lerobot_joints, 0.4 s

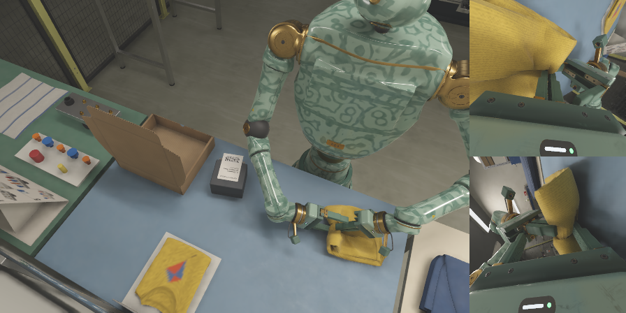R joints 29 10 -51 68 126 -73 16, 363 97 63, -25 94 -24, 5 -23 -97, 90. L joints 12 43 -40 109 87 -55 55, 361 111 48, 18 -74 -65, 16 -63 76, 4. Torso joints 406. Base. Camera 854 -15 1060, -49 -26 -83, -43 90 -3
{"right_j1.pos": 29.4, "right_j2.pos": 9.6, "right_j3.pos": -50.6, "right_j4.pos": 68.0, "right_j5.pos": 126.2, "right_j6.pos": -73.1, "right_j7.pos": 15.5, "right_grip.pos": 82, "left_j1.pos": 11.6, "left_j2.pos": 43.3, "left_j3.pos": -40.2, "left_j4.pos": 109.1, "left_j5.pos": 87.1, "left_j6.pos": -54.8, "left_j7.pos": 55.4, "left_grip.pos": 3, "t1.pos": 406.4, "forward.pos": 0.0, "left.pos": 0.0, "turn_left.pos": 0.0}

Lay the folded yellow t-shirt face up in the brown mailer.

{"right_j1.pos": 29.4, "right_j2.pos": 9.6, "right_j3.pos": -50.5, "right_j4.pos": 68.0, "right_j5.pos": 126.3, "right_j6.pos": -73.1, "right_j7.pos": 15.5, "right_grip.pos": 82, "left_j1.pos": 11.7, "left_j2.pos": 43.4, "left_j3.pos": -40.1, "left_j4.pos": 109.2, "left_j5.pos": 87.5, "left_j6.pos": -54.8, "left_j7.pos": 55.2, "left_grip.pos": 20, "t1.pos": 406.4, "forward.pos": 0.0, "left.pos": 0.0, "turn_left.pos": 0.0}
